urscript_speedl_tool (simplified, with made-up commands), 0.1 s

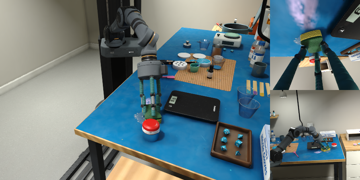R 66 510 657, 5 81 -58, 83 29 47, 48. Base. Camera 543, 0 53 85, 100 0 0

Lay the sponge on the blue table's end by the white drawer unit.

speedl(in_tool([0.063, -0.129, 0.005, 0.00, 0.00, 0.00]), a=5)
rq_move(162)
set_base([0.000, 0.000, 0.00])
